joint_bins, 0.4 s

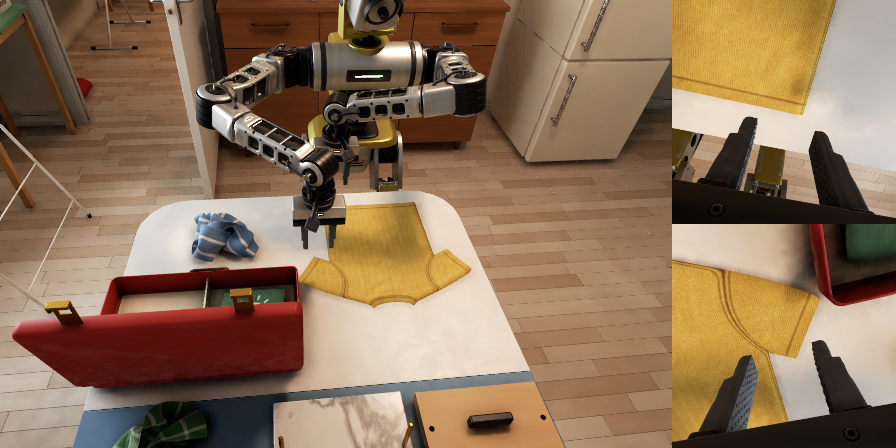R joints 97 34 -100 85 96 -84 51, 504 -163 112, 0 0 -100, 0 -100 0, 47. L joints 103 -5 -99 103 100 -77 106, 278 -102 113, 0 0 -100, 0 -100 0, 45. Torso joints 349. Base. Camera 1215 -224 841, -72 10 -68, 11 99 3

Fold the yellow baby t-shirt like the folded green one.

112 125 118 124 118 148 128 79 113 118 106 120 111 145 131 68 128 128 128 128
